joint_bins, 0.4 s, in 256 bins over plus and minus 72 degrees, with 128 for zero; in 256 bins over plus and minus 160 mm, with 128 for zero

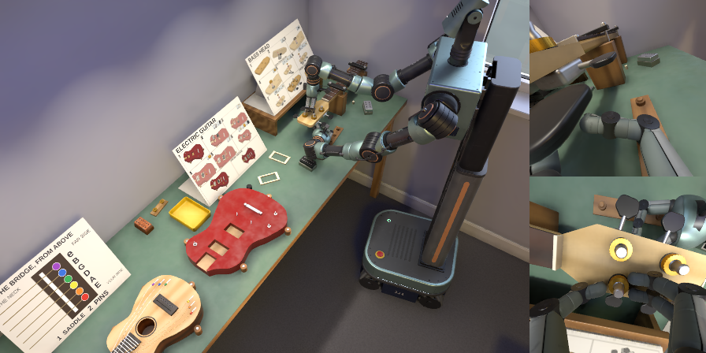R joints 43 -14 66 -11 -110 -87, 614 -123 142, 0 0 -100, -6 100 0, 26, tips 0 -23 129, 12 20 131, -12 20 131. L joints 33 -12 33 71 -78 -44, 527 -116 53, -5 -98 -21, -92 13 -37, 55, tips 0 -28 107, 12 -99 132, -12 -100 131. Torso joints 755. Base. Camera 140 1462 1497, 29 -60 -74, -93 -37 -6

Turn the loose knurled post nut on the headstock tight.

128 128 127 128 128 76 52 128 129 128 128 128 128 128 128 128 128 128 128 128 128 128 115 128 128 128 128 128 128 128 128 128 128 128 128 128
